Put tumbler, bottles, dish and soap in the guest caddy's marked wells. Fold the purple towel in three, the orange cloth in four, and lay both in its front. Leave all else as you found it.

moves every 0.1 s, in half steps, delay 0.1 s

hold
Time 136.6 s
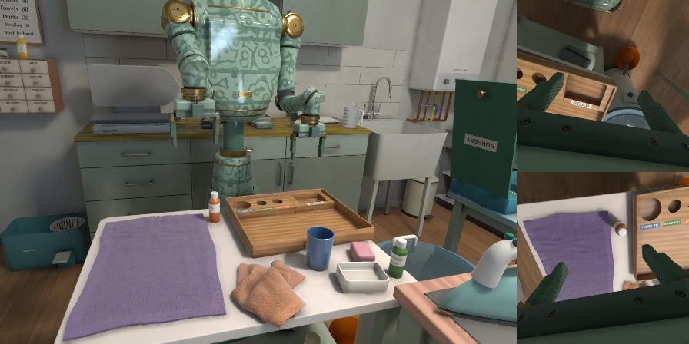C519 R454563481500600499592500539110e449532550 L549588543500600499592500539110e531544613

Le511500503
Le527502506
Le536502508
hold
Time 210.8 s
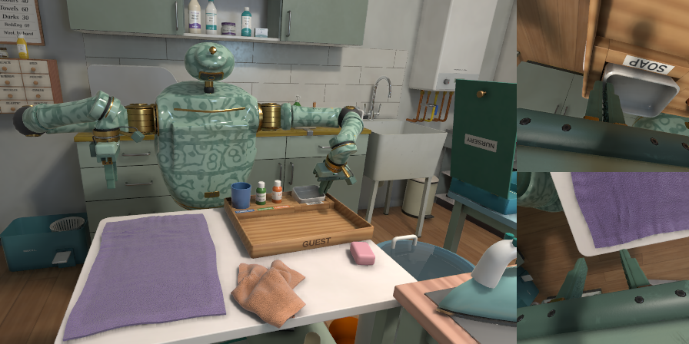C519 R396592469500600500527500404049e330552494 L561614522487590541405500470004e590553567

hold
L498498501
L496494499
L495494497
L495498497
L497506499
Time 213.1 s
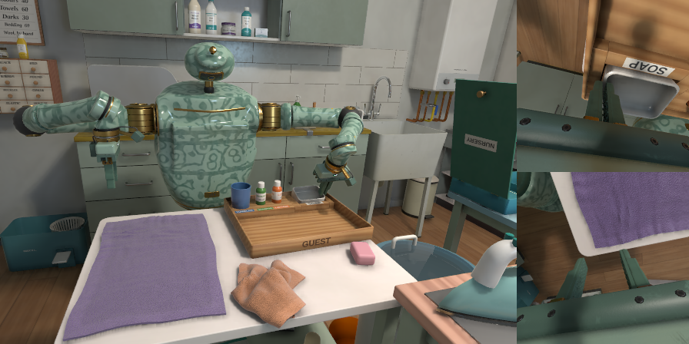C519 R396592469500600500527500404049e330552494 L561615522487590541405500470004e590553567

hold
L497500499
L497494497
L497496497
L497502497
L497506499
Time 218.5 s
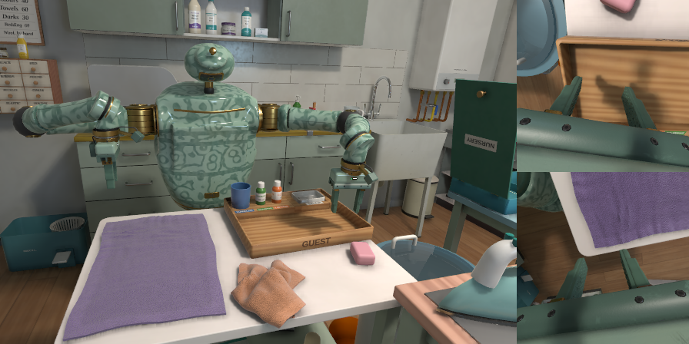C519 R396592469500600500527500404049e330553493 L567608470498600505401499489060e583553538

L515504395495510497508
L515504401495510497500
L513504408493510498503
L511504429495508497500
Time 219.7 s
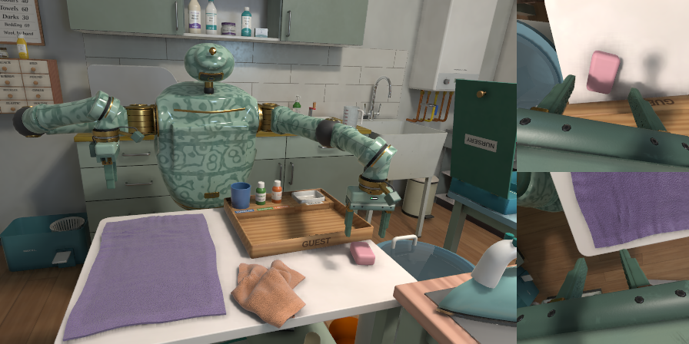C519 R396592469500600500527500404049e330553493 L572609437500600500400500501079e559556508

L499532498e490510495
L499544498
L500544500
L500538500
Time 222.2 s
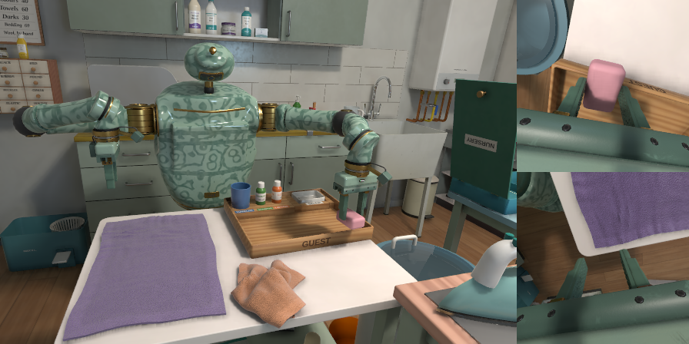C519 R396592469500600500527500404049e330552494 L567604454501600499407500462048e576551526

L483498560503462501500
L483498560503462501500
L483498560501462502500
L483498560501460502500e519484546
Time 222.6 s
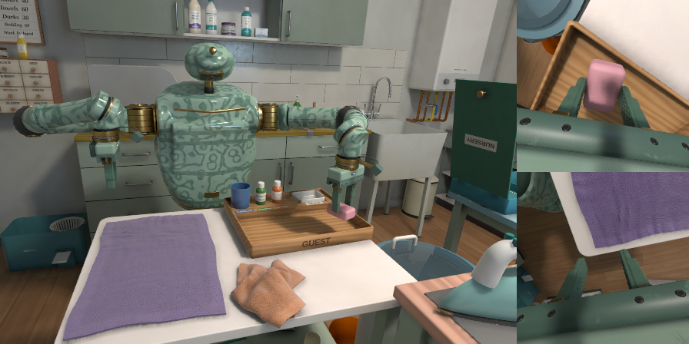C519 R396592469500600500527500404049e330552494 L563604466500600499421500438048e582549536

L483498560502460499500
L481498559502462499500
L481498560501462502500
L483498560501462502500
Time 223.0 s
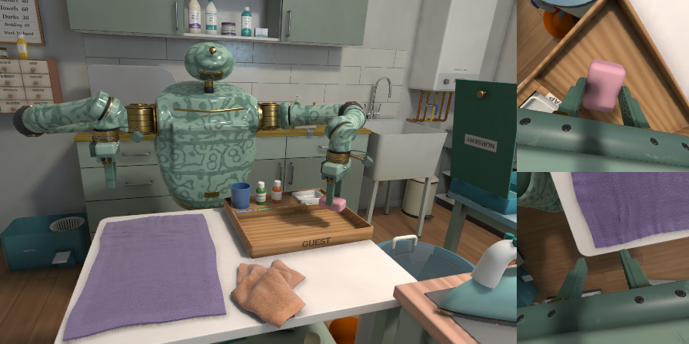C519 R396592469500600500527500404049e330552494 L559604480501600499444500417048e586546546

L483498560502462499500
L483498560502460499500
L483498560501460502500
L483498560501462502500
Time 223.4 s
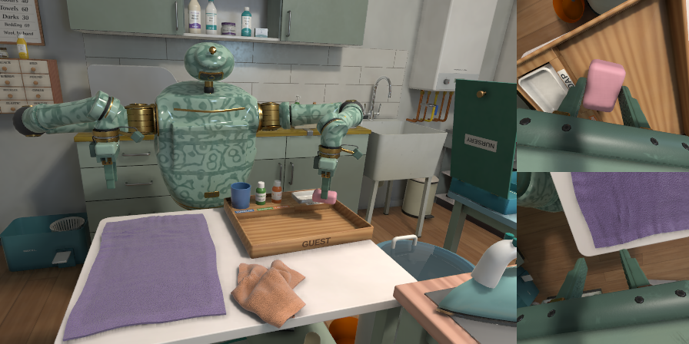C519 R396592469500600500527500404049e330552494 L556604492500600500470500405048e588546556

L483498558500462500500
L483498558502462499500
L483498560503462501500
L483498560501462502500
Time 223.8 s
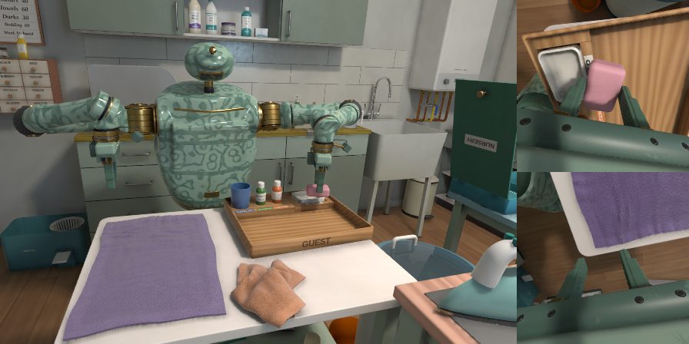C519 R396592469500600500527500404049e330552494 L552603505500600499497499400048e590547566

L483498558500462500500
L484498555502464499500
L485504547503470501500
L491518530501480502500
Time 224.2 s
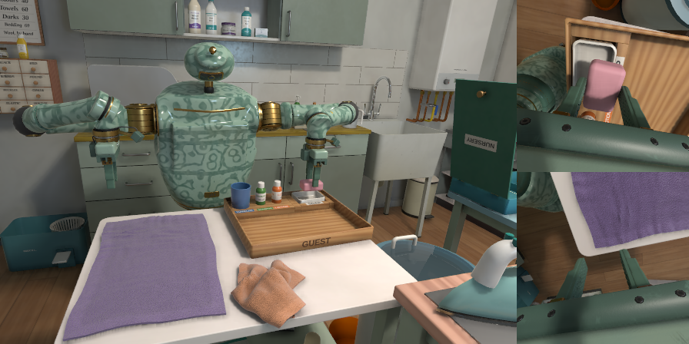C519 R396592469500600500527500404049e330552494 L549603515500600499522499402048e590549575

L497524516500490500500
hold
L499502503
hold
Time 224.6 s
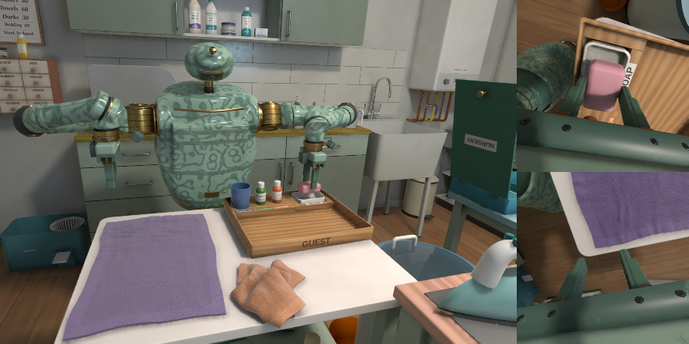C519 R396592469500600500527500404049e330552494 L548607519500600500531500405048e590551579

hold
L504508505
L507516508
L506520506500498500500
L501520502
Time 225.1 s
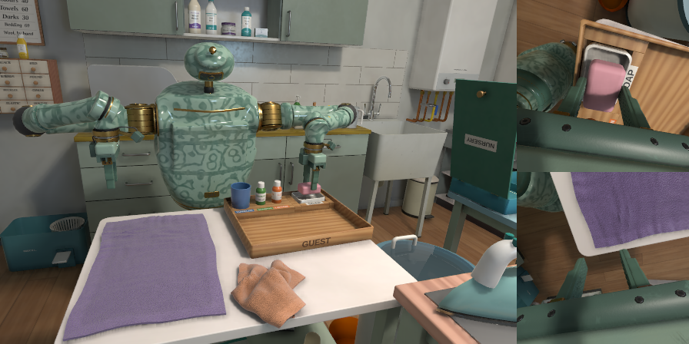C519 R396592469500600500527500404049e330552494 L549608520500600500531500405048e590552580

L498520501500500500500
L498520501
L498516501
L500512500
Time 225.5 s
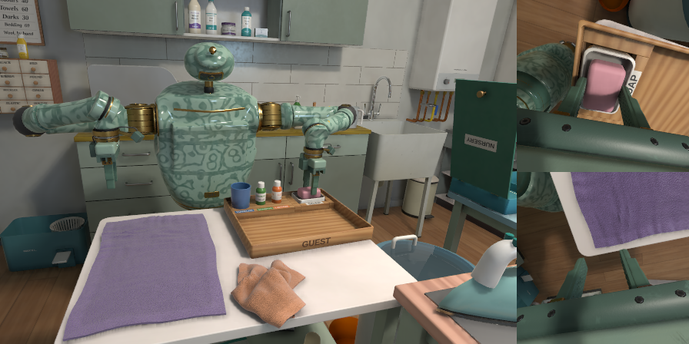C519 R396592469500600500527500404049e330552494 L549613520500600500531500405048e590553580

hold
hold
hold
L498498501500500500510
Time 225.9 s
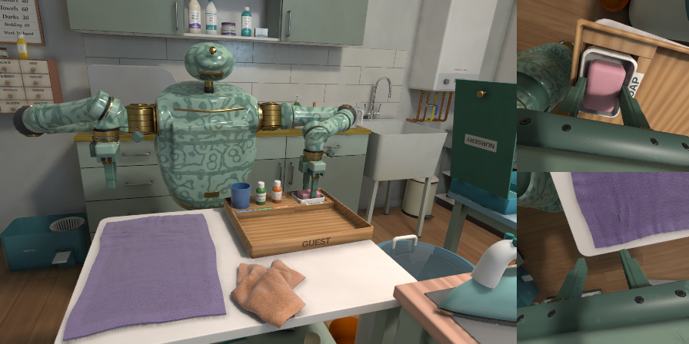C519 R396592469500600500527500404049e330552494 L549615520500600500531500405048e590553580

hold
L500500500
hold
L500490500
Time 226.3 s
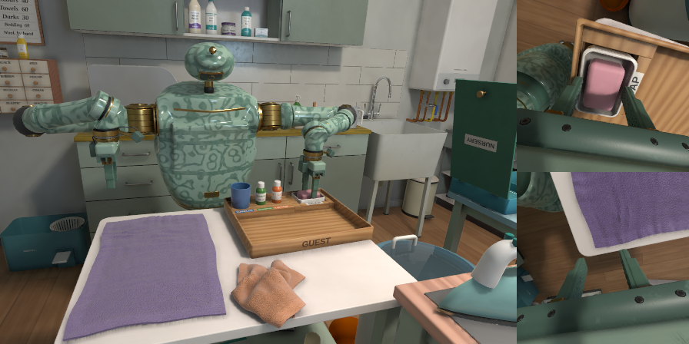C519 R396592469500600500527500404049e330552494 L549615520500600500531500405058e590553580

L500470500
L498444501
L498420501
Re499500498 L484414495e500464481
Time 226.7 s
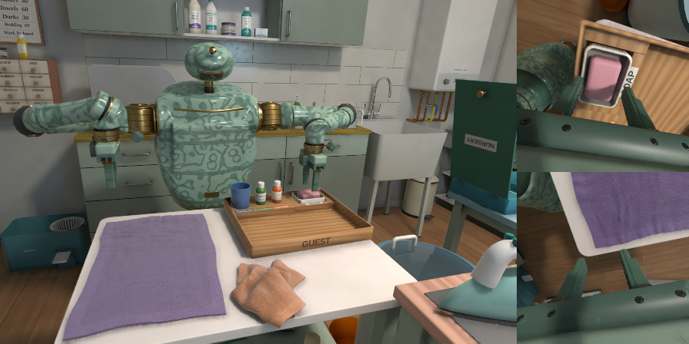C519 R396592469500600500527500404049e330552494 L549607520500600500531500405058e590552580

L457422484
L431444474500500500497
L410474468
L401492464501502502500
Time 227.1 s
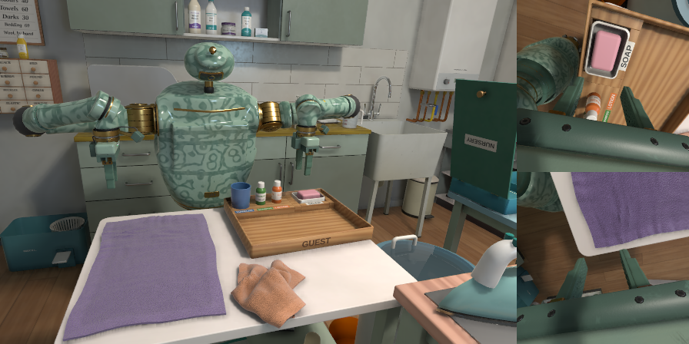C519 R396592469500600500527500404049e330552494 L539593516501600499531499405055e589543571

L396498463
L396500463501502502500
L396500462
L396500462499502503500
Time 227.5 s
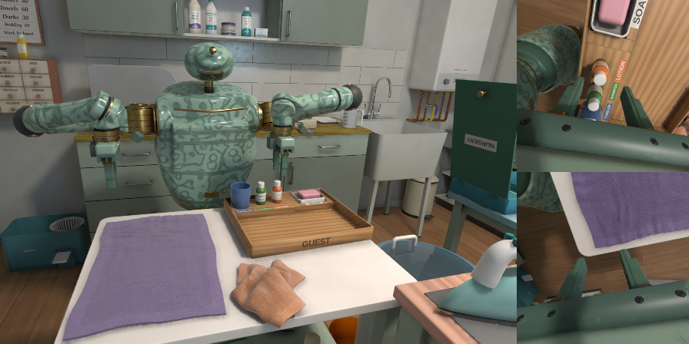C519 R396592469500600500527500404049e330552493 L517593509501600500530500405055e582531545

L396498463
L396498463499502503497
L396500462
L396500462
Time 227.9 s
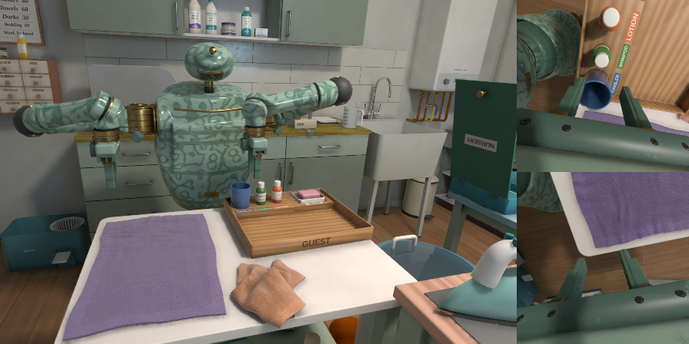C519 R396592469500600500527500404049e330552493 L499592502501600500529500404052e566524523

L396500462
L398498463499502503500
L398498463
L400498462499502503497
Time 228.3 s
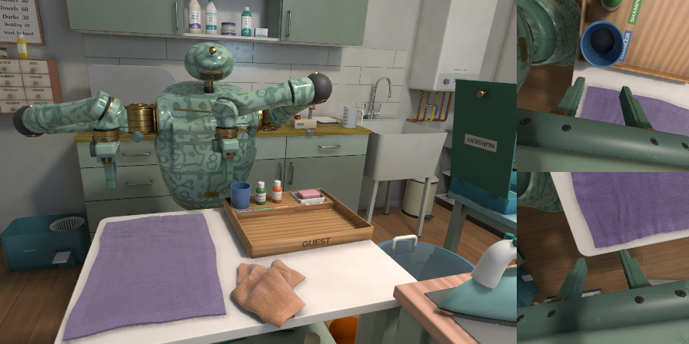C519 R396592469500600500527500404049e330552493 L475592493501600500528500404052e546522509

L403500465
L417500470
L440500477
L464500486
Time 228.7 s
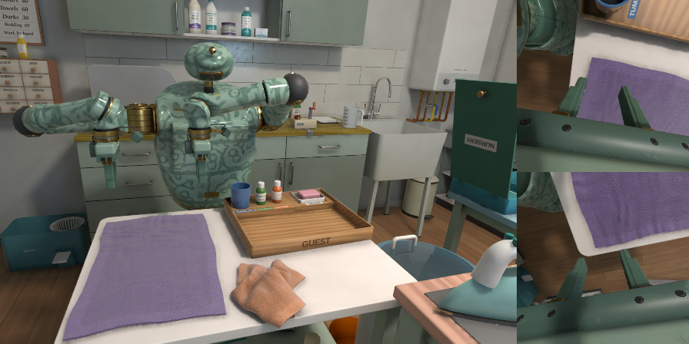C519 R396592469500600500527500404049e330552494 L456592486501600501528500404049e526522501

hold
hold
L500498500
hold
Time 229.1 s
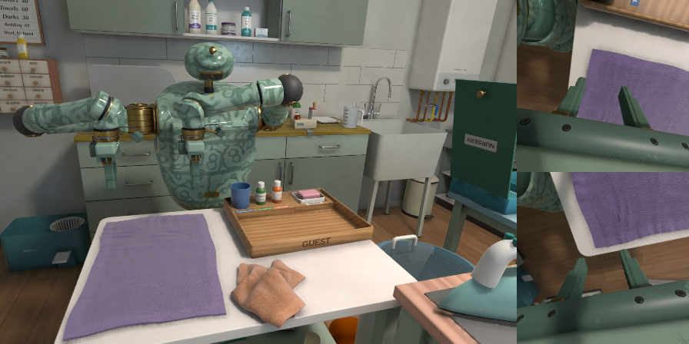C519 R396592469500600500527500404049e330552494 L453592485500600500528500404049e522523500

R499508503 L501506502
R499522503 L501522502
R496542501 L499542503
R494564500 L499562503500502500500
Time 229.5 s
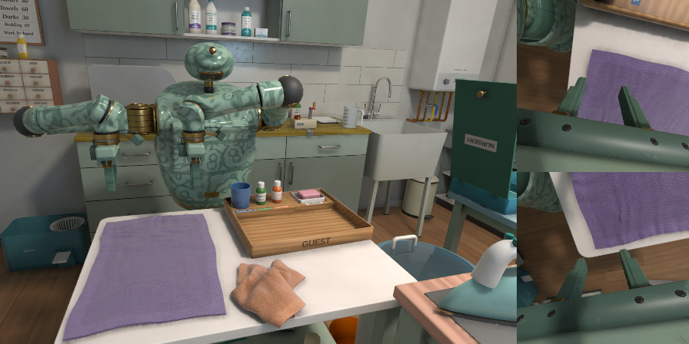C519 R396594469500600500527500404049e329553494 L453594485500600500528500404049e522524500

R494580502 L499578503
R497586503 L499586503
R497586503 L499586503
R499580503 L501580502
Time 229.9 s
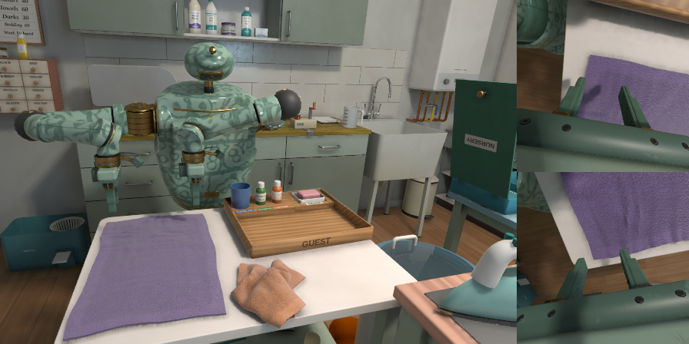C519 R395610469500600500527500404049e328556497 L453610485500600500527500404049e521534496

R500564500 L501564502
R500546500 L501546502
R500526500 L500524500
L500510500
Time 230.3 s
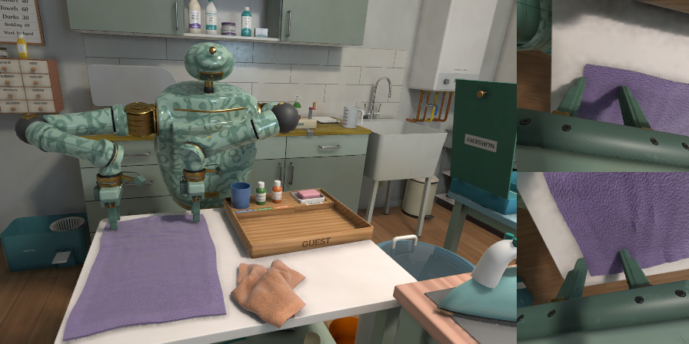C519 R394625469500600500527500404049e328559496 L453625485500600500527500404049e520543494

hold
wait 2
R501502502 L501502502
R501506502 L501504502
L500504500
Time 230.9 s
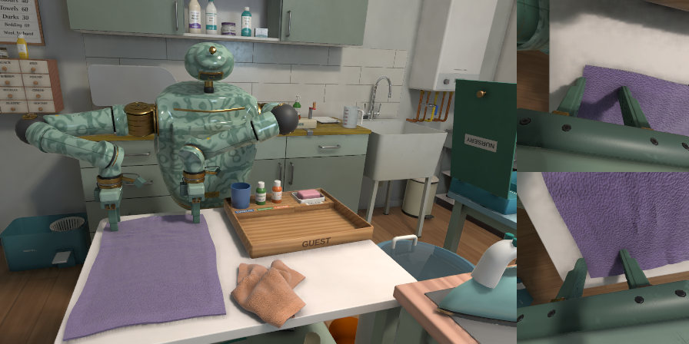C519 R395626469500600500527500404049e328559496 L453625485500600500527500404049e519544494

hold
hold
L503502501
R503504501500500500493 L503504501500500500493
R501504502
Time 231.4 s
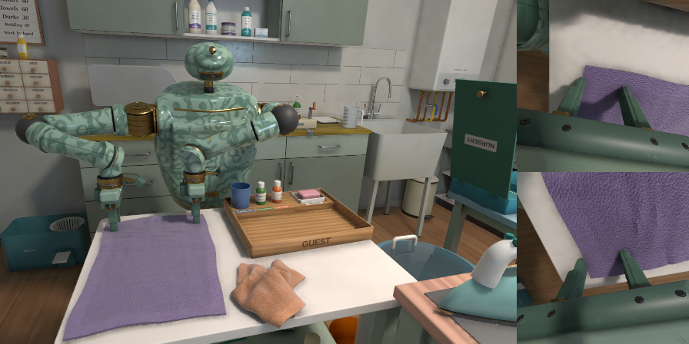C519 R395626469500600499527499404049e328559496 L453625485500600500527500404046e520544494

R498506501502500499490 L500504500500500500490
R498504501502500499490
R498504501500500500490 L498504501499500498490
R500506500500500500490 L498504501499500498490
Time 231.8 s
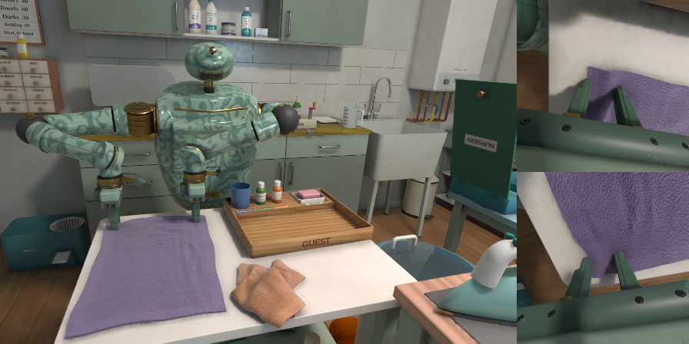C519 R395626469500600500527499404030e328559496 L453625485500600500527500404025e520544494

R500506500500500500490 L501506502500500500490
R498504501500500500490 L501506502502500499490
R498504501501500502490 L502504499502500499493
R498506501503500501492 L502504499500500500493
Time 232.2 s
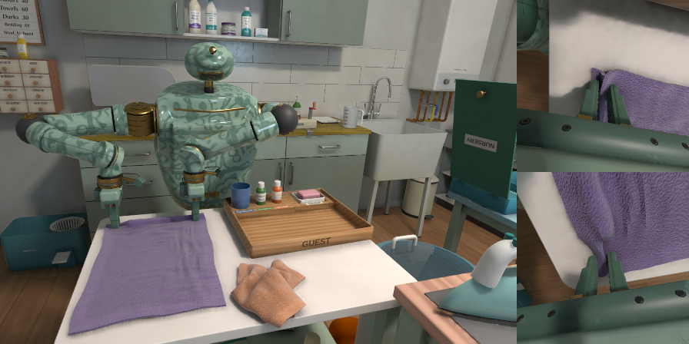C519 R395626469500600499527499404013e328559496 L452626485500600500527500404007e519544494

R500506500502500499494
R498506501500502500495
hold
hold
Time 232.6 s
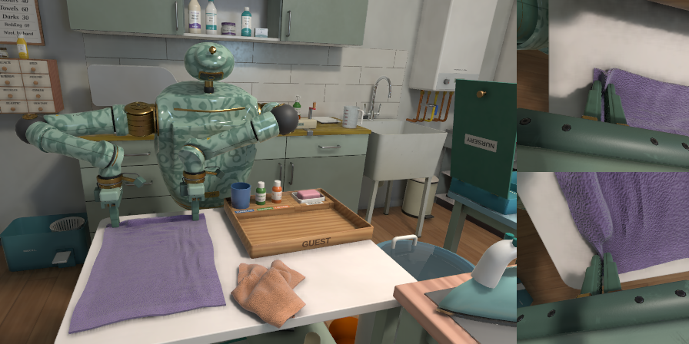C519 R395626470501600499527499404005e328559496 L453626485500600499527499404007e519544494

R499494498 L502492499
R501480496 L503478497
R501462491500500500490 L504460492
R503444489 L503444491
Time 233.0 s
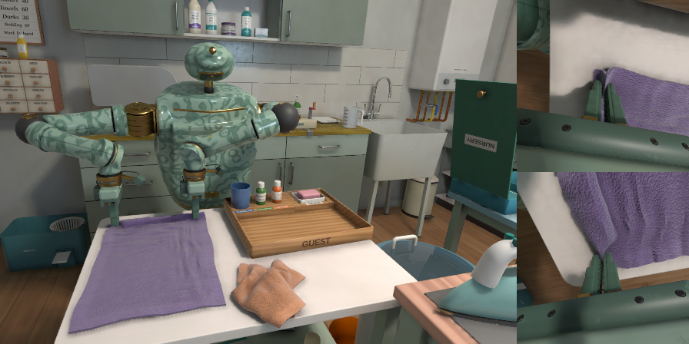C519 R395623469500600500527500404004e328559496 L453623484500600499527500404006e520543494

R507432481496500499500 L507432481497500497500
R509424470491498499500 L509424470492498496500
R514414458489498497500 L514414458488498495500
R517408448484498497500 L518408450484498495500
